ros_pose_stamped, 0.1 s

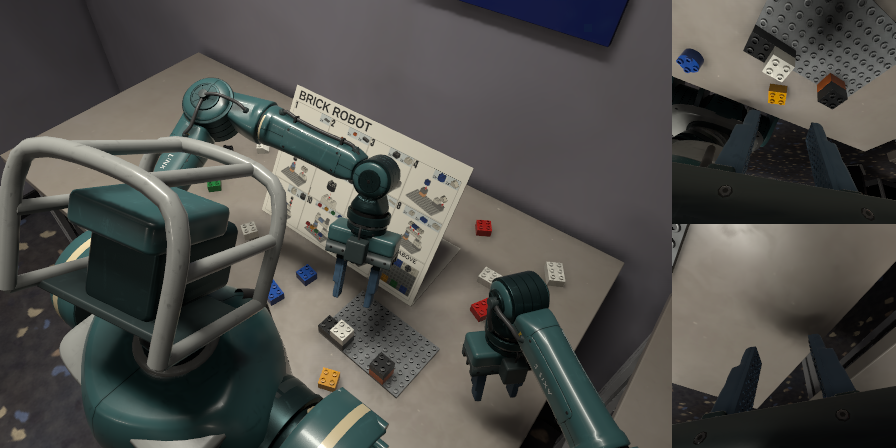R 340 -306 84, -13 -14 -98, 72 -70 0, 46. L 306 -46 147, -44 -15 -88, 29 -96 1, 45. Base. Camera -72 -341 856, 50 44 -74, 64 -76 -2
right_pose: {position: {x: 0.3402, y: -0.3064, z: 0.0835}, orientation: {x: 0.916, y: 0.389, z: -0.088, w: 0.037}}
right_gripper: {position: 0.0458}
left_pose: {position: {x: 0.3055, y: -0.0458, z: 0.1465}, orientation: {x: 0.960, y: 0.140, z: -0.237, w: 0.042}}
left_gripper: {position: 0.0448}
base: {forward: 0.0000, left: 0.0000, turn_left: 0.000}

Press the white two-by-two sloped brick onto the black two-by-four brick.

right_pose: {position: {x: 0.3402, y: -0.3065, z: 0.0834}, orientation: {x: 0.916, y: 0.389, z: -0.088, w: 0.038}}
left_pose: {position: {x: 0.3197, y: 0.0015, z: 0.1452}, orientation: {x: 0.949, y: 0.217, z: -0.222, w: 0.054}}
base: {forward: -0.0002, left: -0.0001, turn_left: 0.000}
